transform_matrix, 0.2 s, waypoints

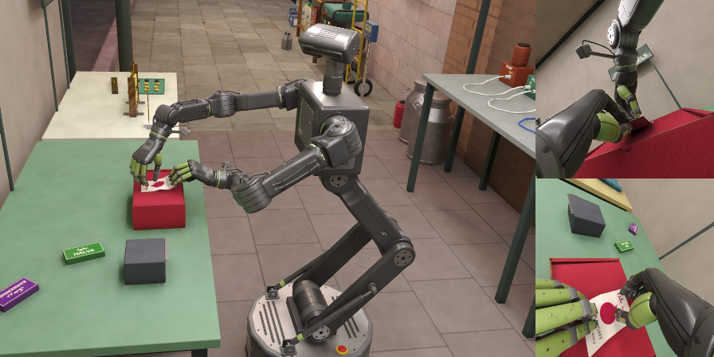R 621 11 118, -1 0 -100, 71 71 0, 27, tips 15 26 124, 21 68 125, 4 68 125, -13 69 121, -27 71 109. L 547 3 119, 91 -6 -41, -42 -12 -90, 0, tips 15 -40 124, 20 -50 125, 4 -53 124, -12 -46 121, -27 -50 110. Base. Camera 581 1662 964, -19 -87 -45, -98 18 6
right matrix: -0.708 0.706 -0.006 0.621 0.706 0.708 0.003 0.011 0.006 -0.002 -1.000 0.118; gripper: 0.027; thumb: 0.015 0.026 0.124; index: 0.021 0.068 0.125; middle: 0.004 0.068 0.125; ring: -0.013 0.069 0.121; little: -0.027 0.071 0.109
left matrix: -0.003 -0.416 0.909 0.547 -0.991 -0.123 -0.060 0.003 0.137 -0.901 -0.412 0.119; gripper: 0.000; thumb: 0.015 -0.040 0.124; index: 0.020 -0.050 0.125; middle: 0.004 -0.053 0.124; ring: -0.012 -0.046 0.121; little: -0.027 -0.050 0.110
base: 0.000 0.000 0.000

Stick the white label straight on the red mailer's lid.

right matrix: -0.708 0.706 -0.013 0.620 0.706 0.708 0.012 0.012 0.017 -0.001 -1.000 0.100; gripper: 0.028; middle: 0.004 0.069 0.125
left matrix: -0.004 -0.417 0.909 0.548 -0.991 -0.121 -0.060 0.002 0.135 -0.901 -0.413 0.118; thumb: 0.018 -0.050 0.121; index: 0.021 -0.050 0.125; middle: 0.004 -0.050 0.123
